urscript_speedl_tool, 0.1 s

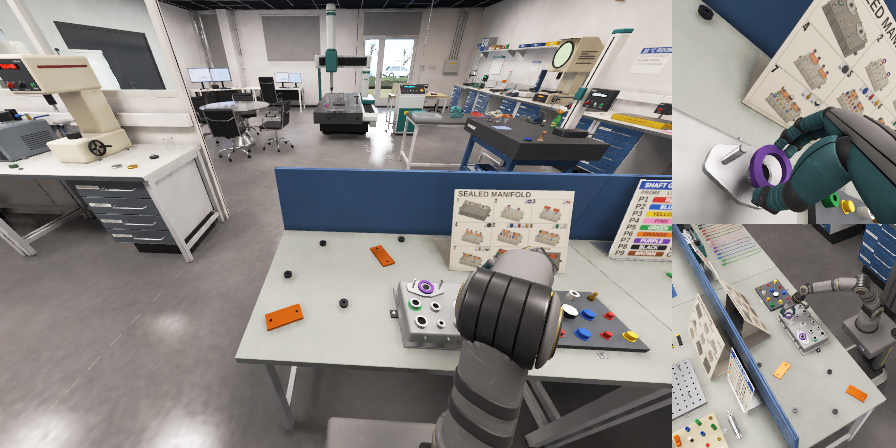R 448 537 438, 0 100 0, 39 0 92, 42, tips 13 10 104, 20 64 105, 5 64 105. Base. Camera 639, 0 59 81, 100 0 0

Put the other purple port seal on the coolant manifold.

speedl(in_tool([0.001, -0.003, 0.011, 0.00, 0.00, 0.00]), a=5)
rq_move(170)
set_thumb([-0.003, 0.031, 0.003])
set_index([0.000, 0.000, 0.000])
set_middle([0.000, -0.014, 0.002])
set_base([0.000, 0.000, 0.00])
